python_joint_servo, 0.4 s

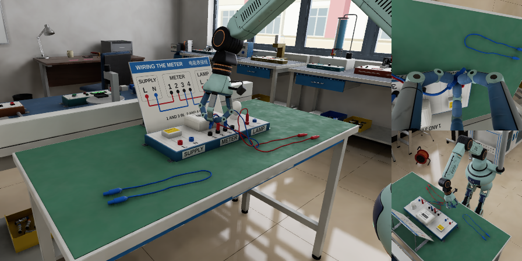R joints 1 34 87 19 52 -67, 543 59 134, 0 26 -97, 59 78 21, 10, tips 0 -15 132, 10 5 131, -11 7 133. Torso joints 272. Base. Camera 27 742 423, 61 -71 -35, -76 -65 2
arm.servo_j([0.010, 0.597, 1.527, 0.332, 0.907, -1.164])
arm.gripper.move(0.010)
arm.move_thumb(0.000, -0.015, 0.132)
arm.move_index(0.010, 0.005, 0.131)
arm.move_middle(-0.011, 0.007, 0.133)
torso.move(0.272)
base.move(0.000, 0.000, 0.000)

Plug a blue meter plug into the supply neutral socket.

arm.servo_j([-0.138, 0.536, 1.538, -0.205, 0.729, -0.755])
arm.gripper.move(0.000)
arm.move_thumb(0.000, -0.009, 0.128)
arm.move_index(0.009, 0.004, 0.131)
arm.move_middle(-0.005, -0.001, 0.126)
